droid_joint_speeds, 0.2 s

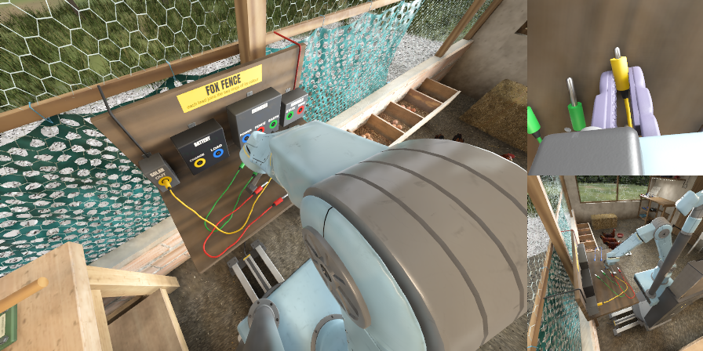R joints -91 26 -14 110 -37 37 65, 214 494 15, 39 18 -90, 45 -89 1, 12. Torso joints 433. Camera -18 240 507, 33 43 -84, 80 -60 0

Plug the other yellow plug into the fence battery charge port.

[-0.01, -0.13, 0.05, -0.12, -0.01, 0.29, -0.17, 0.99, 0.000]
